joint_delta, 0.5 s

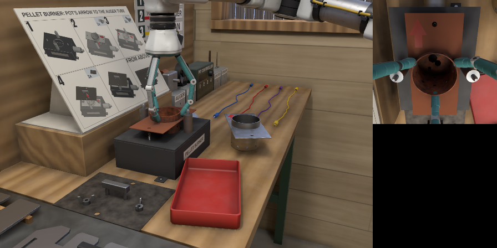R joints 109 26 -92 97 102 -92 -84, 612 -39 977, 0 0 -100, -91 42 0, 70, tips 0 -42 199, 35 21 199, -35 21 199. Torso joints 280. Base. Camera 168 625 1236, 47 -81 -34, -87 -50 0

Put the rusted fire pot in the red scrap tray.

R546484542454545437485485t500520497i476483494m524484494 B500500500
